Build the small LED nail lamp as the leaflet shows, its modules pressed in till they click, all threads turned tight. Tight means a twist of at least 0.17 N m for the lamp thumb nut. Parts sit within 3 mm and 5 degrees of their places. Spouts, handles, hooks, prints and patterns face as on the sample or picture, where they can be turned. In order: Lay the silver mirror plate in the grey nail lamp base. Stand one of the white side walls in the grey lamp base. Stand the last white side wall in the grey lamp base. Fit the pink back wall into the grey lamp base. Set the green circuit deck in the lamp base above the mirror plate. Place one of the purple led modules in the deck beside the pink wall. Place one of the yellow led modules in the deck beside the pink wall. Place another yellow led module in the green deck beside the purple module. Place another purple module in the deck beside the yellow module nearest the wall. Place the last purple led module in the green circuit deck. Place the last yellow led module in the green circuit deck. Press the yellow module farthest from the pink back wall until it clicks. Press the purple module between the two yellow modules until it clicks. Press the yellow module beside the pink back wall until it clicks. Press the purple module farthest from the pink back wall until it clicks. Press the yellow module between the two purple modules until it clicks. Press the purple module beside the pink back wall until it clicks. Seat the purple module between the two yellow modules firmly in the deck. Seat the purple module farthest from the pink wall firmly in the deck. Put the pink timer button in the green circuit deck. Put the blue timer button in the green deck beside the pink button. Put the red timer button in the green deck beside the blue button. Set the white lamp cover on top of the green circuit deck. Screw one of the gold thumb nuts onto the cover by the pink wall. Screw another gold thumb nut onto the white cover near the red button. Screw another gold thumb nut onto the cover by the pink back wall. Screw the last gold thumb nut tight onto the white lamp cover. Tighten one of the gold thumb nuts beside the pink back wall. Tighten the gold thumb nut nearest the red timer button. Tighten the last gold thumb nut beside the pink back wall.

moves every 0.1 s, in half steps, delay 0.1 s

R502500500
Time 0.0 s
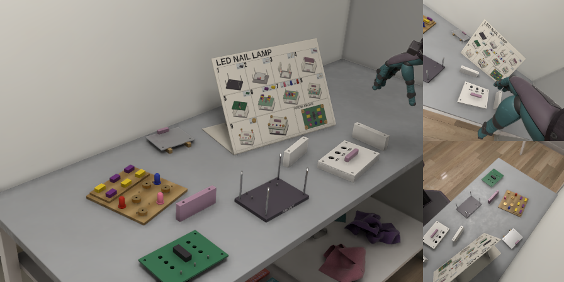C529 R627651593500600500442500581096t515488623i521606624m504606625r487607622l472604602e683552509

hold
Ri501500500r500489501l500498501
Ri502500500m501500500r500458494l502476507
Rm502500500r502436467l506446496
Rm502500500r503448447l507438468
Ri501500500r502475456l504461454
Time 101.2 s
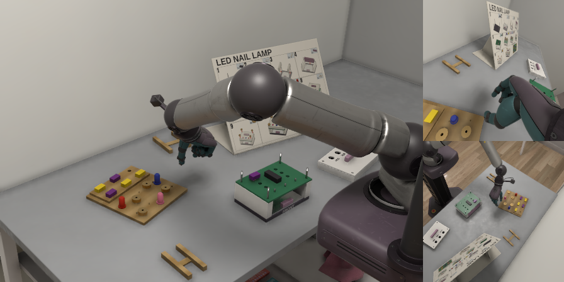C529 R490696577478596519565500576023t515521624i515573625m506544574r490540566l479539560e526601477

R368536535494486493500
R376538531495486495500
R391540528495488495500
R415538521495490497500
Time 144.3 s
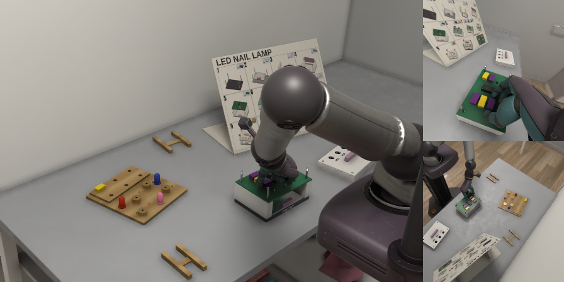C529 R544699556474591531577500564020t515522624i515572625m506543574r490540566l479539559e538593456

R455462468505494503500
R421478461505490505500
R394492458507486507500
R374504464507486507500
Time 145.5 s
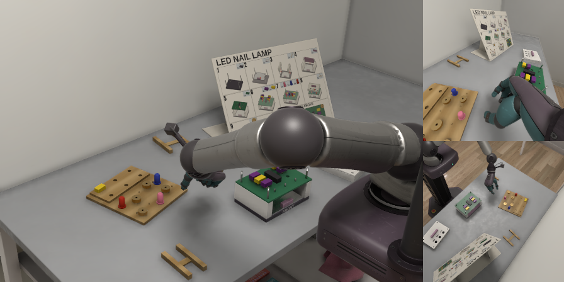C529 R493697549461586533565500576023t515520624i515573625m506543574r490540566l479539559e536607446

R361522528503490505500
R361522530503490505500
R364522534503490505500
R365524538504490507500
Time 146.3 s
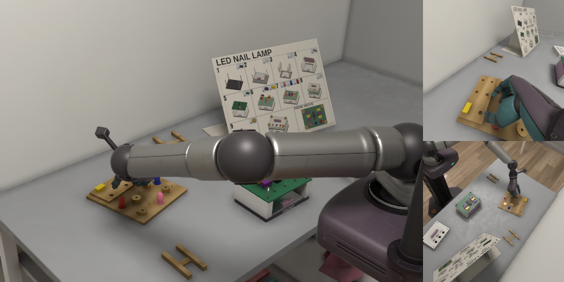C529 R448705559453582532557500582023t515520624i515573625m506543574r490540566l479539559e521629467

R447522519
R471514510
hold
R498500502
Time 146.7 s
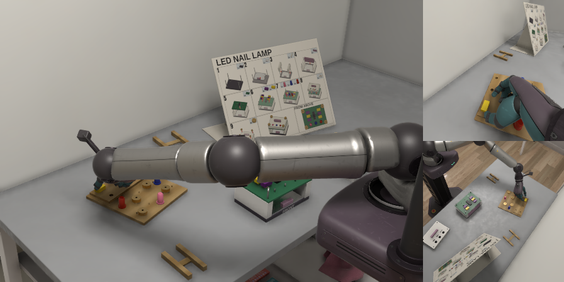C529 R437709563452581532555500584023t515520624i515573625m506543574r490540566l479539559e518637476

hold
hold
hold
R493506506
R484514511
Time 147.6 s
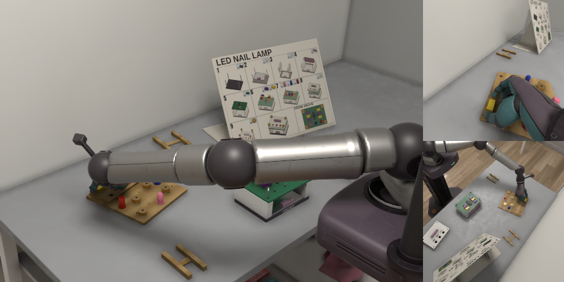C529 R434713565451581532554500584023t515520624i515573625m506543574r490540566l479539559e517641481

hold
Rt500505500i500496500
hold
hold
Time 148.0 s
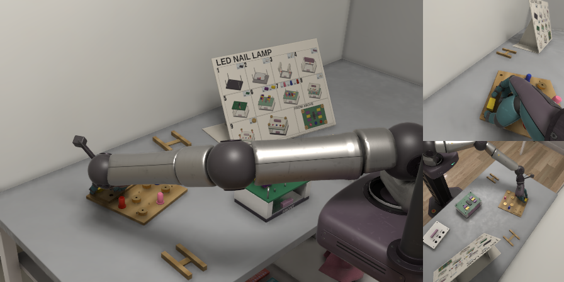C529 R434714565451581532554500584020t515523624i515572625m506543574r490540566l479539559e517642482

Rt500504500i500496500
Rt499499500
Ri499496500
Ri499496500
Ri500496500
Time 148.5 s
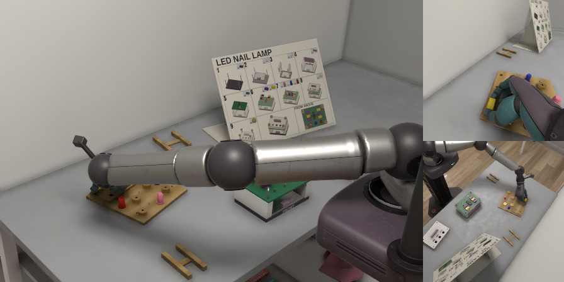C529 R434714565451581532554500584016t515524624i515567625m506543574r490540566l479539559e517642482

Rt500502500i500499500
Rt500507499i501495499m500500499r500500499
Rt501511498i502490497m500500497r500500497l501500498
Rt500508499i501492498
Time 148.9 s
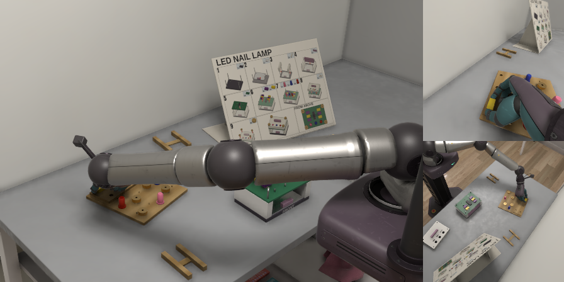C529 R434714565451581532554500584014t515525624i515566626m506543574r490540565l479539559e517642482

Rt501508499i501491498m500500497r500500497l501501497
Rt500508498m500500497r500500497l501500497
Rm500500497
Ri501490497m500500497r500500497l500500498
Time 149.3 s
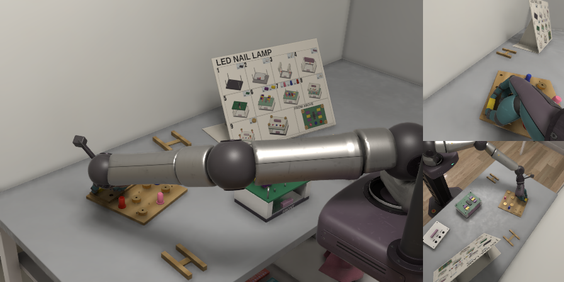C529 R434714565451581532554500584013t515527624i516565625m506544571r490540562l479539556e517642482

Rt501508498m500500497r500500497l500500498
Rt501509498m500500497l500500498
Rm500500497r499501498l500501498
Rm500500497
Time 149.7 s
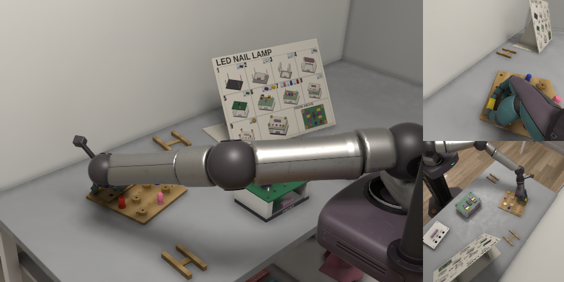C529 R434714565451581532554500584013t515527624i515565625m506544567r491540559l479539553e517642482

Rt501510498i501490497
Rm500501498r500501499l500501499
Ri502489497
Ri502489497r500501499l500501499
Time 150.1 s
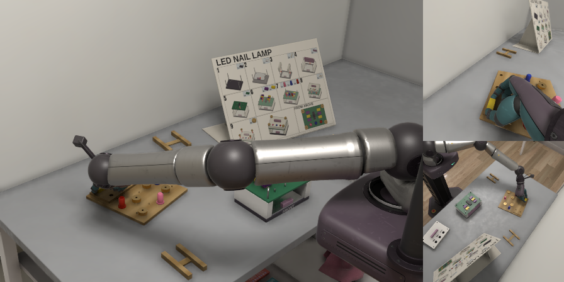C529 R434714565451581532554500584013t515527624i515565625m506544564r490541557l479540552e517642482

Rt501511497r500501499
Ri501488497
Rr500502499
hold
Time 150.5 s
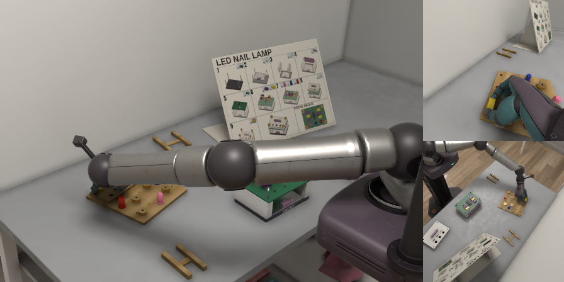C529 R434714565451581532554500584013t515527624i515565625m506545563r490542556l478541551e517642482

R504490499
R504476499
R502470500
hold
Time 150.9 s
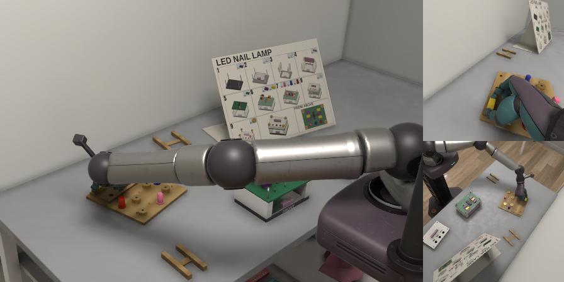C529 R434712565451581532554500584013t515527624i515565625m506545563r490543556l478541551e517641481

hold
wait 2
R504496499
R504488499e498492502
R504476499e500478502
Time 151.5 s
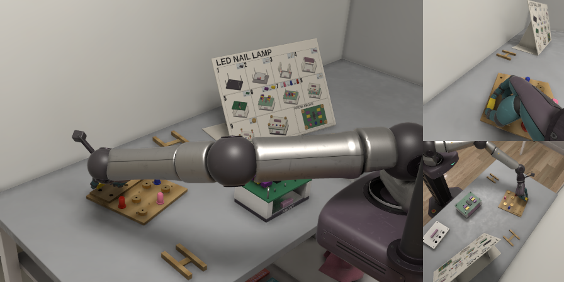C529 R434710565451581532554500584013t515527624i515565625m506545563r490543556l478541551e517640481

R502458500e498458500
R502442500e500448502
R502440500e500446500
R504446499e500454498
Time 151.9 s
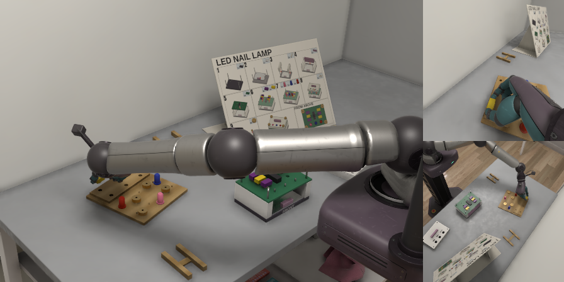C529 R434705565451581532554500584013t515527624i515565625m506545563r490543556l478541551e517634481

R504456499e502460500
R502452500e500458502
R502452502e498456500
R502452502e501456504
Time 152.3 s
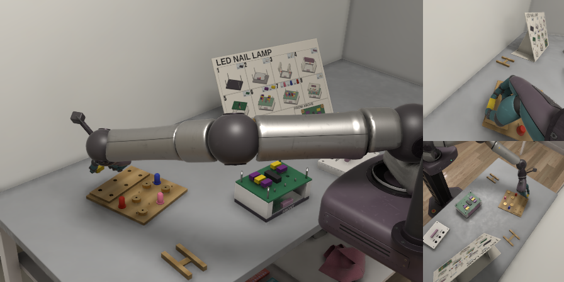C529 R434697565451581532554500584013t515527624i515565625m506545563r490543556l478541551e517626481

R504450499e500454502
R504444499e500450502
R502442500e498446502
R502450500e498452500
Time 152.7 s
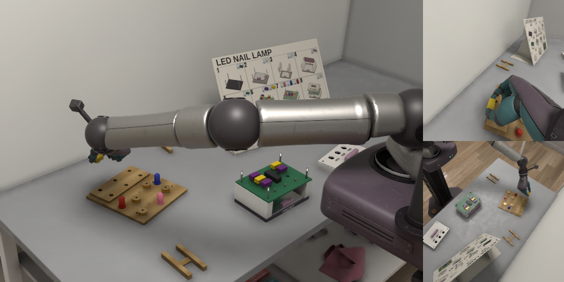C529 R434689565451581532554500584013t515527624i515565625m506545563r490543556l478541551e517618481

R502464500e501468504
Re501482504
hold
R504496501
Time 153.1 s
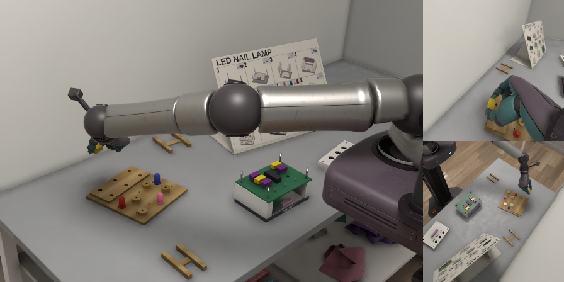C529 R434683565451581532554500584013t515527624i515565625m506545563r490543556l478541551e517612481

hold
hold
hold
R520486500
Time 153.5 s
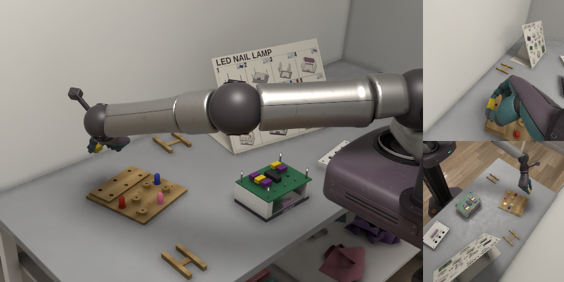C529 R434683565451581532554500584013t515527624i515565625m506545563r490543556l478541551e517612481

R541476502500502502500
R574472501500504502500
R603478504500508500500
R626486505500508500500
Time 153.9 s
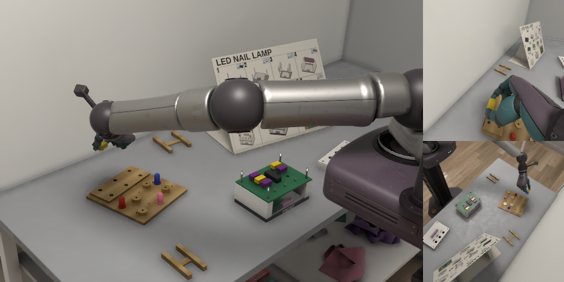C529 R437681565451581532555500584013t515527624i515565625m506545563r490543556l478541551e518607476

R638494507500510500500
R642500506500510500500
R644504506500510500500
R644506506500510498500
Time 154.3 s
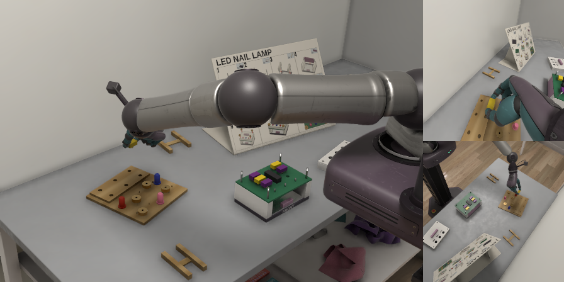C529 R459679566452581535559500581013t515527624i515565625m506545563r490543556l478541551e521599465

R644506508500510498500
R644508508500512498500
R644510508500512500500t500511497
R644512506500510500500
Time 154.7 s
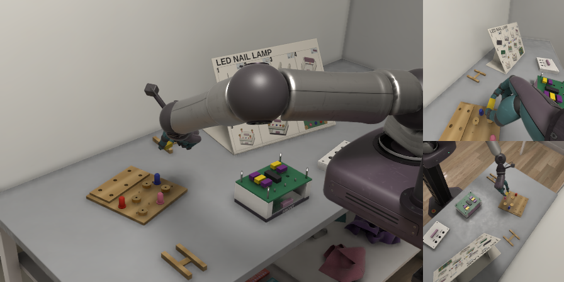C529 R482680567455581537563500578013t515527624i515565625m506545563r490543556l478541551e525594459

R642512506500510500500
R642512506500510500500
R642514506500510500500
R642516506500510500500
